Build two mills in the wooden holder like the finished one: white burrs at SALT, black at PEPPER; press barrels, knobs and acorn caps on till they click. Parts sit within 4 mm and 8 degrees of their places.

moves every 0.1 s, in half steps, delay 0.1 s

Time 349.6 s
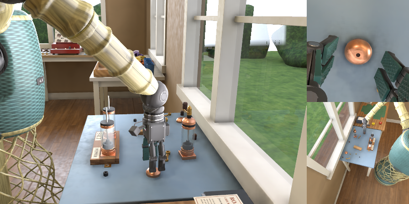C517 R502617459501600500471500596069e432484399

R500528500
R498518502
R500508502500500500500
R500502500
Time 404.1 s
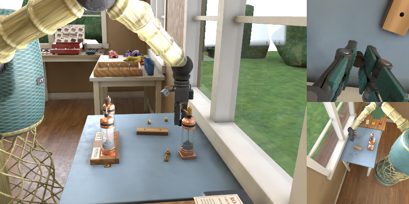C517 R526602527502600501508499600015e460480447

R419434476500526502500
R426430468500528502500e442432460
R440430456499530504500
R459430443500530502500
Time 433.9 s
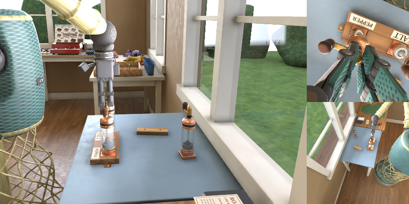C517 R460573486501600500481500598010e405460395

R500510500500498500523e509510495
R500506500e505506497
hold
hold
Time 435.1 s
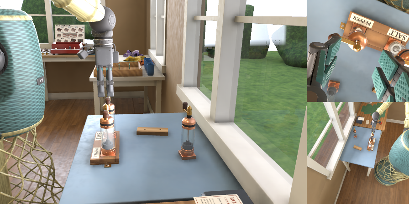C517 R460558486501600500482500598069e396457393

R500464502e486492500
R500482502e494496501
hold
hold
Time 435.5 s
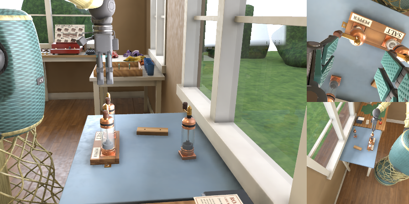C517 R460551486501600500482500598069e394456392

hold
hold
hold
hold
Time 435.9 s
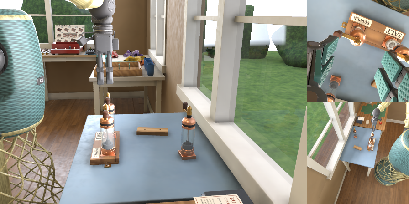C517 R460552486501600500482500598070e394456392

hold
hold
hold
hold
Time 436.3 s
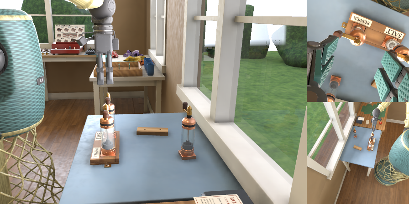C517 R460552486501600500482500598070e394456392

done
